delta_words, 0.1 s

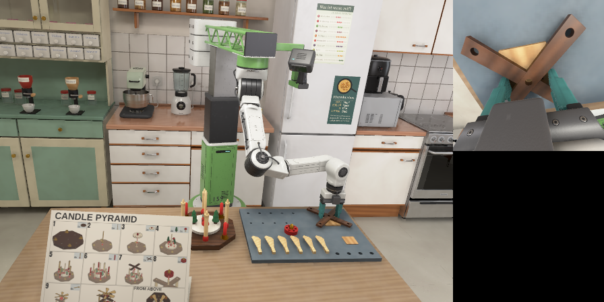R 505 796 1343, 0 100 0, -100 0 -10, 64. Base. Camera 834, 2 36 93, 100 -6 0

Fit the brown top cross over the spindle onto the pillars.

R right 0 tipaway 0 close 10 B500500500
